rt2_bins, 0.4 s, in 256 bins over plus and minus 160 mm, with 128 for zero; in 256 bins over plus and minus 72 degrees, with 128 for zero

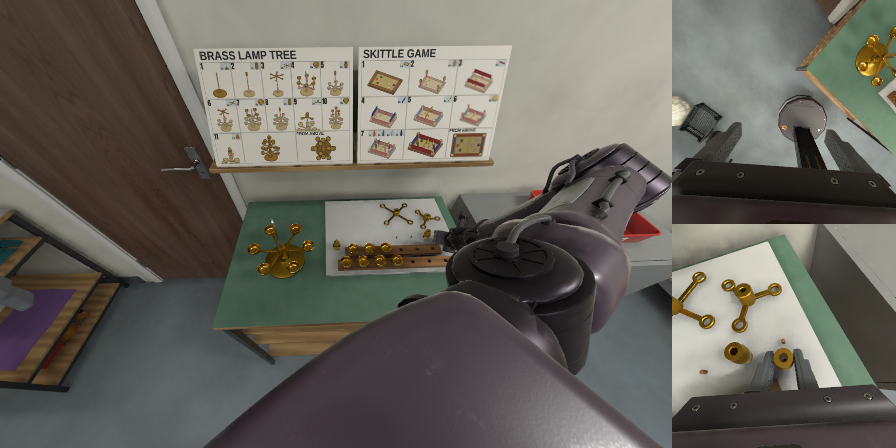R 258 -703 35, 37 -49 -79, -80 -60 0, 25. L 416 231 503, 0 0 -100, 0 -100 0, 110. Base. Head -39 50. Camera 114 -51 752, 50 -40 -77, -62 -78 0

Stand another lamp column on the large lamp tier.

0 127 128 134 128 128 128 255 128 128 128 128 128 128 0 128 128 128 128 128
